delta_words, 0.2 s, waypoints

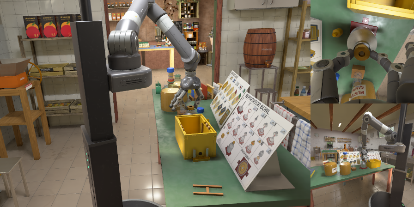R 184 481 1357, 0 100 0, -98 0 -19, 36, tips 0 -32 176, 30 108 170, 0 28 178, -30 108 170. Base. Camera 629, -1 32 95, 100 4 0

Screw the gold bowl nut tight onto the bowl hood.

R left 1 near 1 cw 21 close 14t500512497i500492504m500483495r500500500 B500500500
